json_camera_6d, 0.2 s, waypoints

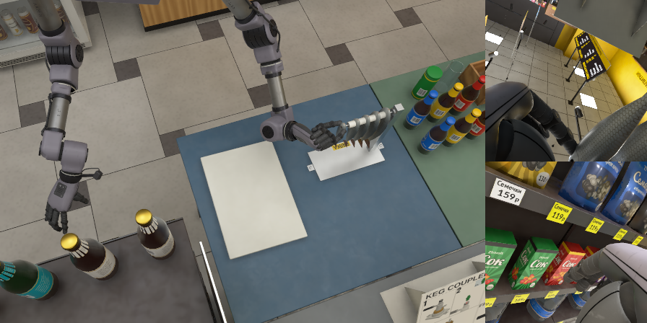R -546 173 1329, -5 61 79, -43 71 -57, 96, tips 15 -12 123, 26 105 124, 5 106 125, -16 106 122, -40 102 103. L 294 -100 1243, 85 -43 -32, -19 -80 56, 7, tips 15 -30 124, 21 -59 126, 5 -45 62, -12 -43 56, -28 -40 50. Base. Camera 1340, 3 -42 -91
{"right": {"position": [-0.546, 0.173, 1.329], "rotation": [0.903, 0.366, -0.225, -0.427, 0.706, -0.565], "gripper": 0.096, "thumb": [0.015, -0.012, 0.123], "index": [0.026, 0.105, 0.124], "middle": [0.005, 0.106, 0.125], "ring": [-0.016, 0.106, 0.122], "little": [-0.040, 0.102, 0.103]}, "left": {"position": [0.294, -0.100, 1.243], "rotation": [0.496, 0.416, 0.762, -0.192, -0.804, 0.563], "gripper": 0.007, "thumb": [0.015, -0.030, 0.124], "index": [0.021, -0.059, 0.126], "middle": [0.005, -0.045, 0.062], "ring": [-0.012, -0.043, 0.056], "little": [-0.028, -0.040, 0.050]}, "base": [0.000, 0.000, 0.000]}

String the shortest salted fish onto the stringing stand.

{"right": {"position": [-0.546, 0.174, 1.329], "rotation": [0.903, 0.366, -0.226, -0.427, 0.706, -0.565], "gripper": 0.096, "thumb": [0.015, -0.012, 0.123], "index": [0.026, 0.105, 0.124], "middle": [0.005, 0.106, 0.125], "ring": [-0.016, 0.106, 0.122], "little": [-0.040, 0.102, 0.103]}, "left": {"position": [0.313, -0.105, 1.246], "rotation": [0.501, 0.408, 0.763, -0.195, -0.806, 0.559], "gripper": 0.000, "thumb": [0.016, -0.038, 0.122], "index": [0.020, -0.051, 0.123], "middle": [0.005, -0.045, 0.062], "ring": [-0.012, -0.043, 0.056], "little": [-0.027, -0.040, 0.051]}, "base": [0.000, 0.000, 0.000]}
